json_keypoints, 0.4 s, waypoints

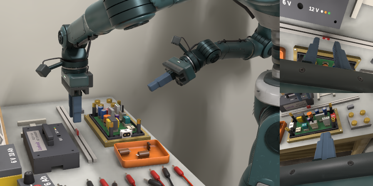R 362 27 99, 63 62 -46, 70 -71 1, 0. L 490 262 65, 1 -1 -100, 69 -72 1, 30. Base. Camera -40 1138 451, 35 -89 -30, -93 -38 3
{"right": {"points": [286.4, -47.4, 154.7, 355.3, 34.0, 99.0, 369.4, 19.8, 99.2]}, "left": {"points": [489.3, 263.1, 185.4, 507.6, 244.2, 65.7, 472.6, 280.5, 65.2]}, "base": [0.0, 0.0, 0.000]}

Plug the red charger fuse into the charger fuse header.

{"right": {"points": [286.3, -47.6, 154.7, 355.3, 33.9, 99.0, 369.4, 19.6, 99.2]}, "left": {"points": [489.0, 262.8, 147.9, 507.7, 244.0, 28.2, 472.8, 280.3, 27.6]}}
